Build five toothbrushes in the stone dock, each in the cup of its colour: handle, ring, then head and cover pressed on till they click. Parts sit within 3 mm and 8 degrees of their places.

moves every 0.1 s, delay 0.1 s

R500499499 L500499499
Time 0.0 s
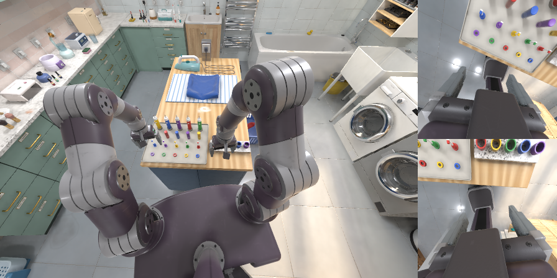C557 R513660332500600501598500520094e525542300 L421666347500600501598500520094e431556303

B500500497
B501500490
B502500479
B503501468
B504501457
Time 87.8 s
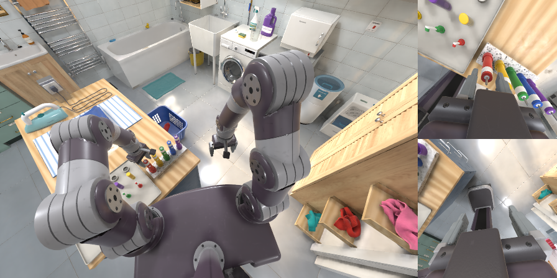C557 R513659332500600501598500520094e525540301 L411684330500600500535500594043e426570294

L497472495
L488466485
L479469474
L472482465
L468496460
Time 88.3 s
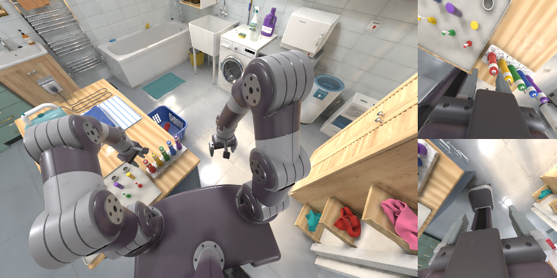C557 R513659332500600500598500520094e525540301 L406672325500600500535500594043e426561285

L466507459
L467512460
L468516460
L468518461
L468519460
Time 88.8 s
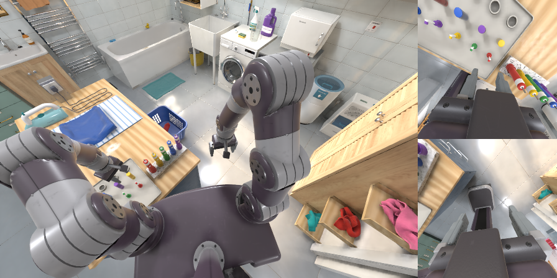C557 R513659332500600500598500520094e525540301 L389675305500600500535499594043e417561277

L469521461
L470522461
Re500500501 L470523462e476521484
L469524462500500501500
L470525462
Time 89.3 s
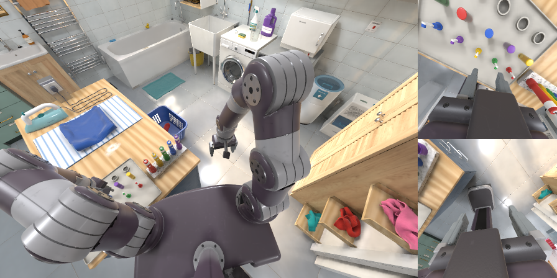C557 R513659332500600500598500520094e525540301 L372686285500600500535500594043e404570270

L471525463
L472525465
L477521470
L483516477
L491508487
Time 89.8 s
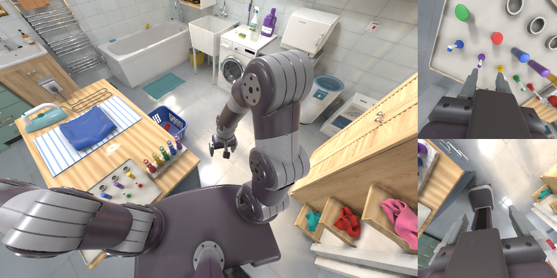C557 R514659332500600501598500520094e525540301 L357699268500600501535499594043e391582261

hold
hold
hold
hold
hold
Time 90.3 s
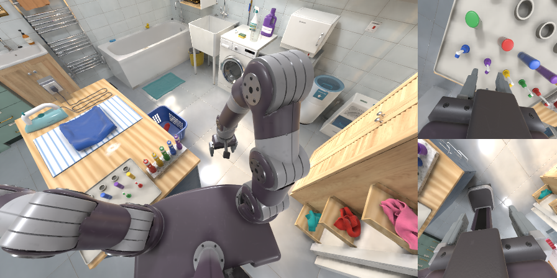C557 R514659332500600501598500520094e525540301 L354701265500600500535500594043e389584259

L501513500
L501527500
L501535500
L501535500500500500500
L502529500
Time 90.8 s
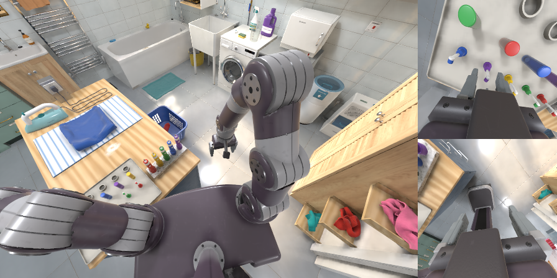C557 R513659332500600501598500520094e525540301 L354711265500600500535500594043e386592260

L502519499
L501508499
hold
hold
L501499500500500500460
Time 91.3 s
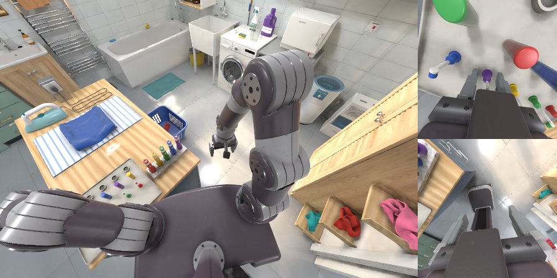C557 R514659332500600501598500520094e525540301 L354721265500600500535500594043e383600260

L501499500500500500460
L501499500500500500460
hold
L501496499
L502483500
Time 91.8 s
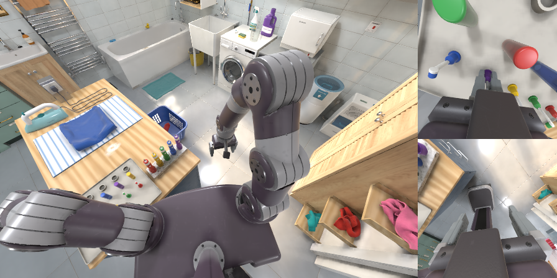C557 R514659332500600501598500520094e525540301 L354721265500600500535500594015e384601260

L504468503
L510456511
L518452519
L525454526
L529460532
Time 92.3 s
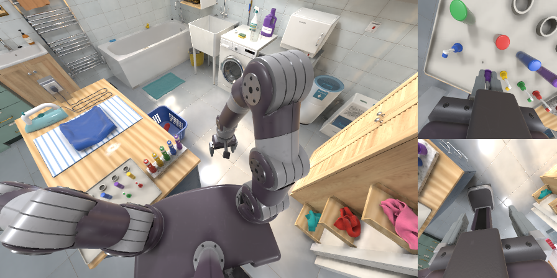C557 R514659332500600501598500520094e525540302 L358704269499600500535501594015e390585262

L531466536
L533470537
L535474538
Re500500501 L536476540e531483516
L537478541
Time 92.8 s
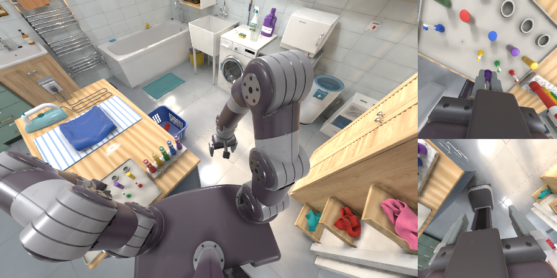C557 R513659332500600501598500520094e525540301 L374687287499600499535501594015e405569271

L538480542
L539482542
L538483543
L538485543
L538487543501500500500
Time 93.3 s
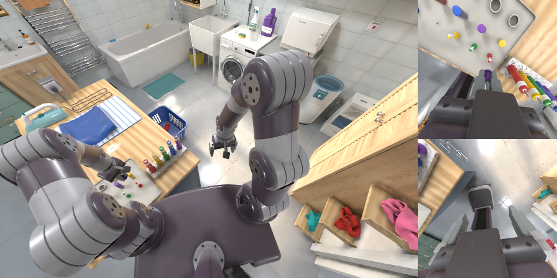C557 R513659332500600501598500520094e525540301 L393677309499600499535501594015e419563280

L539489543
L539490543
L539491544
L539493544
L539495544
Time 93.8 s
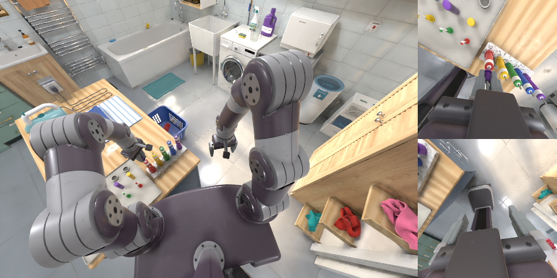C557 R513659332500600501598500520094e525540301 L413671332499600500535501594015e430562289

L539496544
L539498544
L540500544
L540503544
L538505542
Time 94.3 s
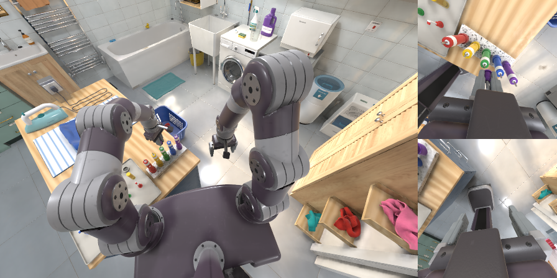C557 R513659332500600501598500520094e525540301 L433670355499600500535501594015e439568302

L532506536
L524505527e512515521
Re501500500 L514503514e507507514
hold
L501500499
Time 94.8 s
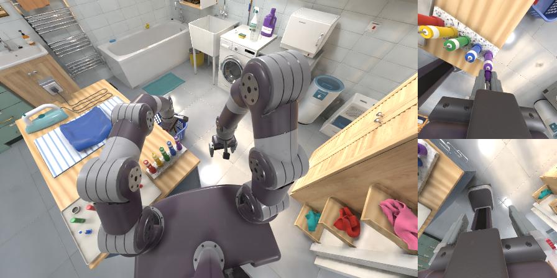C557 R513660332500600501598500520094e524540301 L448673370500600500535500594015e446577313

L500497499500500500500
hold
hold
L500503500
L499506499
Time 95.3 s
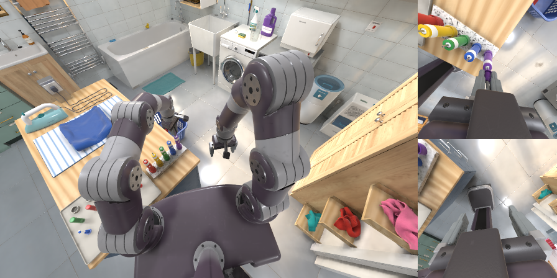C557 R513659332500600501598500520094e525540301 L448673371500600500535500594015e446576314

L499510499
L500512499
L500514499
L500515498
L500513498
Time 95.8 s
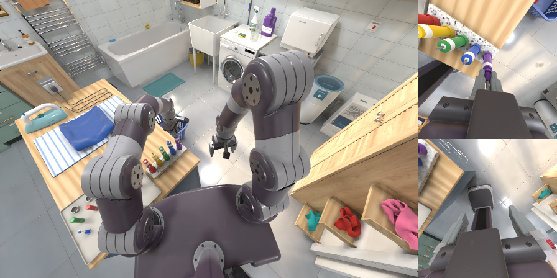C557 R513659332500600501598500520094e525540301 L448677371500600500535500594015e446580316

hold
hold
hold
L499515498
L499521498
L499521497
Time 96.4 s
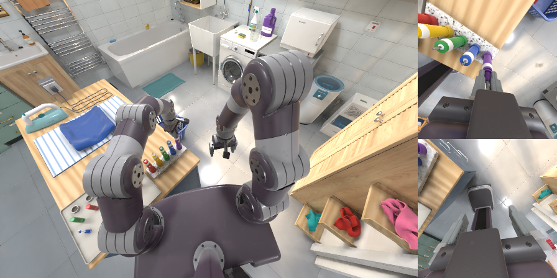C557 R513659332500600501598500520094e524540302 L448679372500600501535499594015e446581317

L499514497
L498505497
L498495498
L499493499
hold
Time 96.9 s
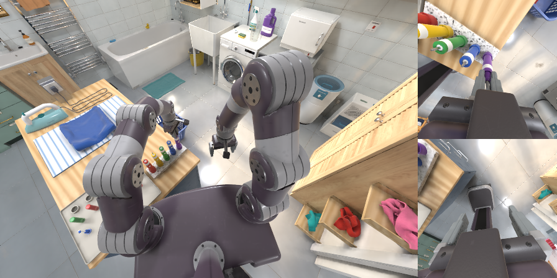C557 R513659332500600500598500520094e525540301 L448680371500600500535500594015e446581316

hold
hold
hold
hold
hold
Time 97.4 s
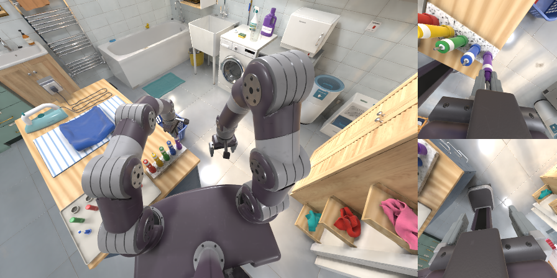C557 R513659332500600501598500520094e525540301 L448679371500600500535500594015e446580316

L500503499
L500506498500500500527
hold
hold
L500500499
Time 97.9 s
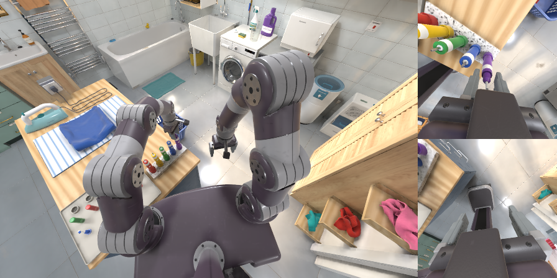C557 R513659332500600501598500520094e525540301 L448680371500600500535500594042e446581316

L500497499
L500483499
L499467499
Re500500502 L498453497e499469489
Re499500501 L495448493e497462487
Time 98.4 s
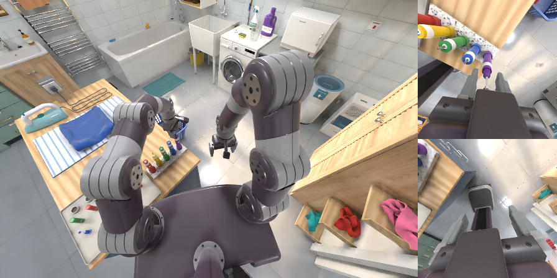C557 R513659332500600500598500520094e525540300 L448674371500600500535500594042e446577314

L483460479e491464480
L471477465e486470474
L464493457e483478473
L462503455e482484476
L462510454e482489478
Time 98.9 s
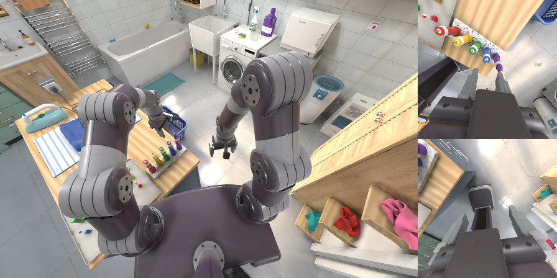C557 R513660332500600500598500520094e525540301 L437658359500600501535499594042e440560303

L463512455e482492480
L463514455e481495482
L463515455e481497484
L464516455e480499486
L464517456
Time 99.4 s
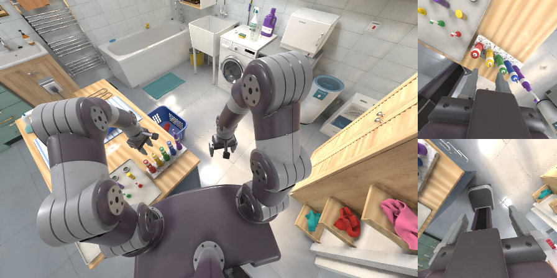C557 R513660332500600500598500520094e525540301 L417665336500600500535500594042e431556292

L464518455
L464518456
L464518456
L464518455500500500500
L465518456
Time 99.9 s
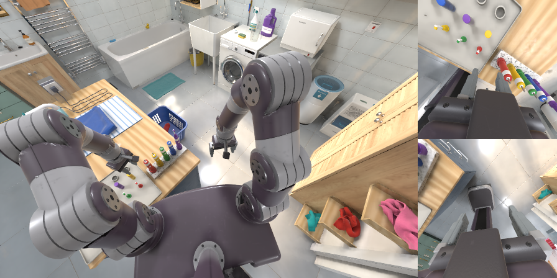C557 R513660332500600500598500520094e525541302 L398675315500600500535500594042e419558285

L465519456
L464519456
L464519456
L465518457
L465518456
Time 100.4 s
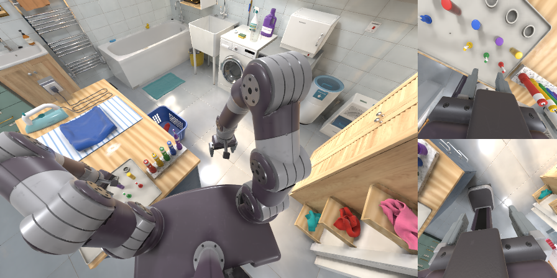C557 R513660332500600501598500520094e525541302 L378685293501600501535499594042e403565276

L465518456
L464519456
L464518456
L464517456
L465517456
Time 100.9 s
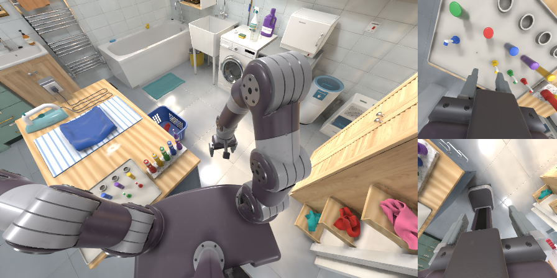C557 R513660332500600501598500520094e525541302 L359694271501600501535499594042e388575263

L465516457
L471513463
L478509472
L488504484
L497501494
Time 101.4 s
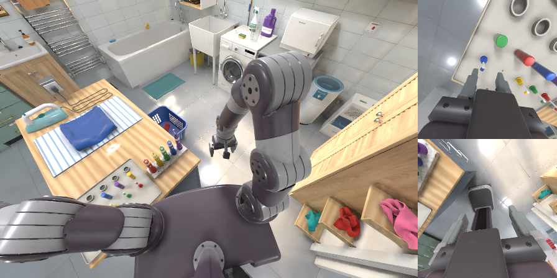C557 R514660332500600501598500520094e525541302 L342702252500600500535500594042e379586251

hold
hold
hold
hold
L500513500
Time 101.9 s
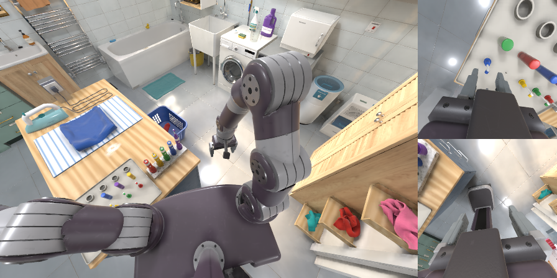C557 R514660332500600501598500520094e525541302 L341702250500600500535500594042e379587250

L501527500
L501535500
L501536500
L502530500
L502520500
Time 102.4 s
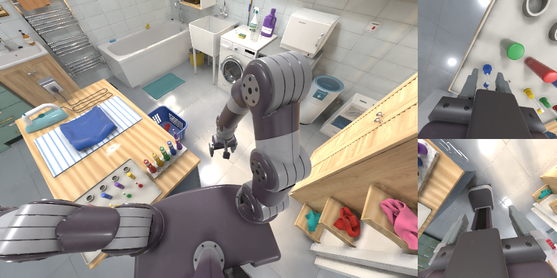C557 R514660332500600501598500520094e525541302 L341716250500600500535500594042e375598250

L501509500
hold
hold
L502499499500500500460
L501499499500500500460
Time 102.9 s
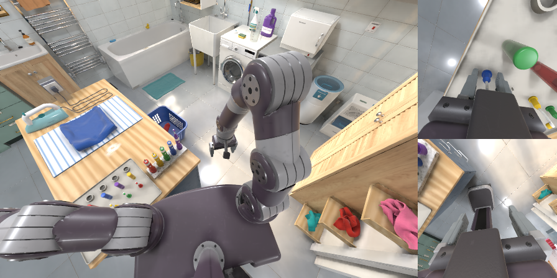C557 R514660332500600501598500520094e525541302 L341722250500600500535500594042e374603250

L501499500500500500460
L501499500500500500485
L502496500
L503482502
L505467505
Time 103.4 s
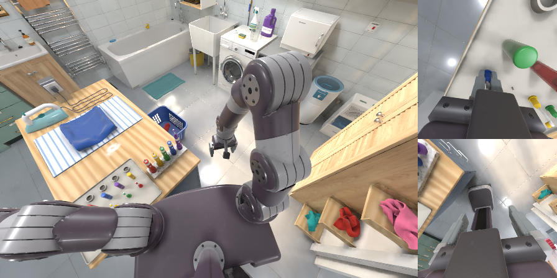C557 R514660332500600501598500520094e525541302 L341720250500600500535500594015e375603250

L514458515
L523456525
L530460533
L532466537
L533470539
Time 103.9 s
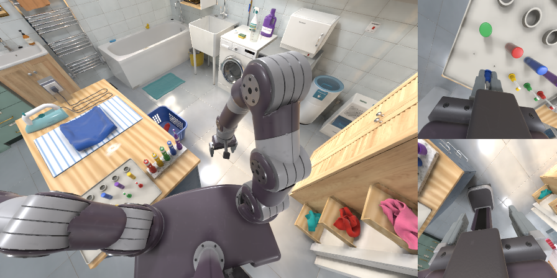C557 R514660332500600501598500520094e525541302 L351700262499600499535501594015e382583257

L535473540
L536475540
L537477541
L538478542
L539479543
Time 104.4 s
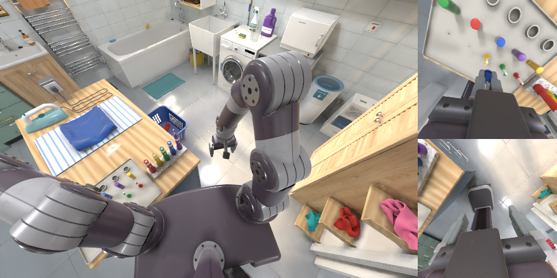C557 R513660332500600501598500520094e525541302 L369687283499600499535501594015e396569270

L538481543
L537483543
L538484544
L539485543
L539486543
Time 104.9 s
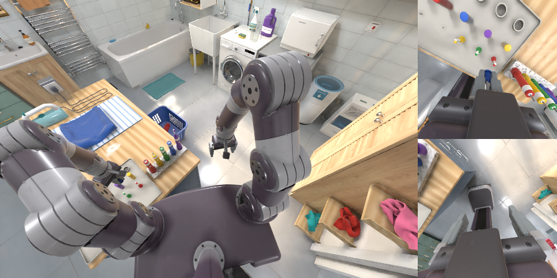C557 R513660332500600501598500520094e525541302 L389678305499600499535501594015e411560281

L539487544
L539489545
L540490545501500500500
L540491545
L540493545
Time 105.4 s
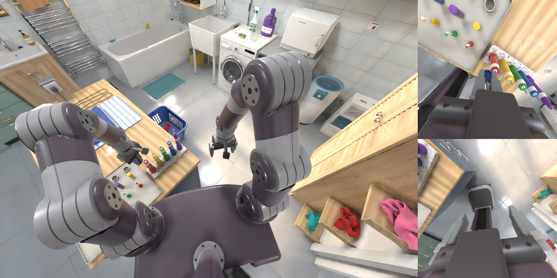C557 R513660332500600501598500520094e525541301 L410673328499600499535501594015e424558291

L539496545
L539498545
L540501545
L539503543
L533504536
